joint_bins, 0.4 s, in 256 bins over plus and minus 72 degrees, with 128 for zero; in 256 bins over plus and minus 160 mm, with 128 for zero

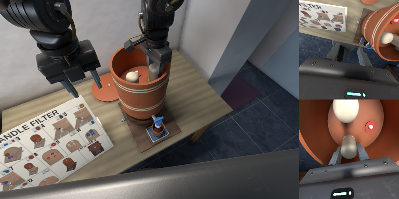R joints 124 5 -127 104 -50 25 -111, 500 -78 319, 0 0 -100, 88 47 0, 45. L joints 144 15 -125 131 -43 29 -137, 380 131 402, 0 0 -100, 36 -93 0, 54. Torso joints 736. Base. Head -7 57. Camera 119 -9 718, 54 -7 -84, -13 -99 0

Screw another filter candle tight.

124 131 135 127 119 126 180 89 128 128 128 128 128 128 128 126 128 128 128 128 128 128
